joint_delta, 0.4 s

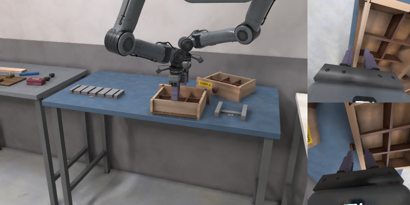R joints 22 -4 -48 64 -54 -75 30, 377 60 118, 3 -1 -100, -94 33 -3, 36. L joints -23 25 -36 110 -18 -76 -47, 180 127 103, 1 0 -100, 95 -31 1, 33. Torso joints 766. Base. Camera -1285 261 654, 93 -2 -37, -2 -100 -1

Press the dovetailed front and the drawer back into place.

R505503489493507512491500 L500500501500500500500500
